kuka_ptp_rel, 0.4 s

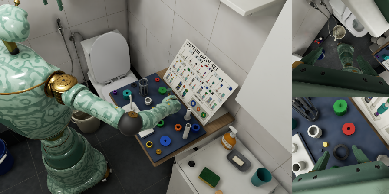R joints 89 95 -113 87 -74 55 -79, 368 -555 54, 36 30 -88, 65 -76 0, 73. L joints 135 38 -113 84 162 -121 83, 478 246 392, 0 0 -100, 0 -100 0, 110. Torso joints 420. Base. Camera -319 -826 1115, 53 30 -79, 50 -87 1

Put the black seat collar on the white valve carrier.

R: PTP_REL {A1 -1.99, A2 -2.01, A3 -2.42, A4 -1.92, A5 4.88, A6 -4.30, A7 -2.16}
L: PTP_REL {A1 0.04, A2 0.05, A3 0.00, A4 0.08, A5 0.00, A6 0.00, A7 0.02}
